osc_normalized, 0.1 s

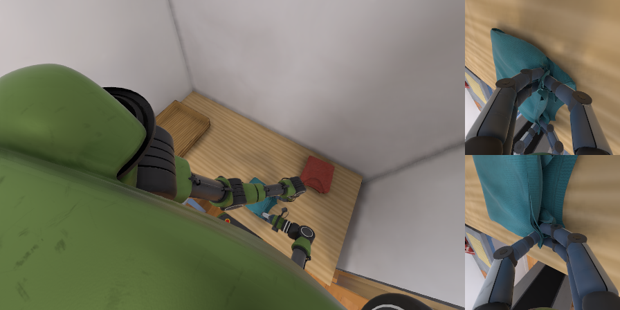R 265 -62 35, 5 55 -83, 6 -83 -55, 0, tips 0 -8 145, 12 4 147, -12 4 146. L 396 -43 34, -13 54 -84, 6 -84 -55, 0, tips 0 9 145, 12 -6 147, -12 -7 147. Base. Camera 85 33 991, 38 25 -89, 55 -84 0

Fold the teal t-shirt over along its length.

[-0.002, -0.002, -0.002, 0.000, 0.000, 0.000, 1.00, 0.000, -0.078, 0.034, 0.000, 0.078, 0.025, 0.000, 0.075, 0.025, 0.000, 0.000, 0.000, 0.000, 0.000, 0.000, 1.00, 0.000, 0.081, 0.035, 0.000, -0.073, 0.025, 0.000, -0.075, 0.025, 0.000, 0.000, 0.000]
